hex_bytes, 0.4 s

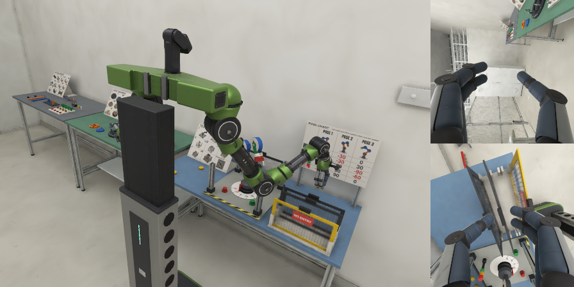R 609 734 1170, 8 98 -19, -74 -7 -67, 27, tips 0 -22 145, 12 21 147, -12 21 147. L -605 666 1573, -66 7 75, 5 100 -6, 49, tips 0 34 146, 12 -33 146, -12 -32 146. Base. Camera 1842, 3 41 91, 100 -6 0

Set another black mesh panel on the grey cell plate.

60C6119B38CA63E61CC9B8008008008008008008008008007FD7FD7FA8008008009C0800800800800800800800800800800800800
